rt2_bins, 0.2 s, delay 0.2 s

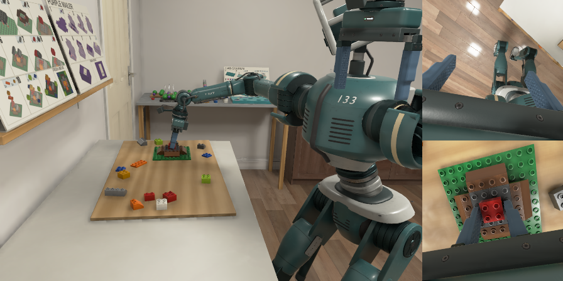R 309 -665 857, 22 -7 -97, -37 -93 -1, 36. L 325 273 1236, 0 0 -100, 0 -100 0, 110. Base. Camera 826 656 1310, -45 -84 -29, -89 46 3

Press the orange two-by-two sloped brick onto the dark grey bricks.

0 128 128 140 128 128 128 171 128 128 128 128 128 128 0 128 128 128
